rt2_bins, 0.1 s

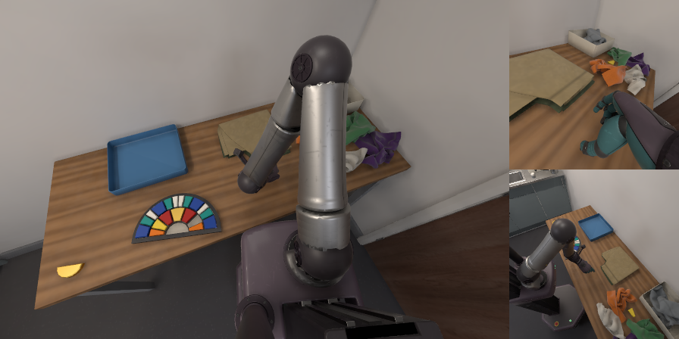R 405 90 76, 29 18 -94, 52 -85 -1, 41, tips 15 8 124, 15 85 126, 6 43 74, -10 40 66, -21 39 59. Base. Camera 8 150 804, 49 -4 -87, -7 -100 0

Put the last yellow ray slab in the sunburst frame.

0 140 108 129 126 132 125 147 128 128 128 128 128 128 128 128 128 128 128 128 128 128 128 128 128 128
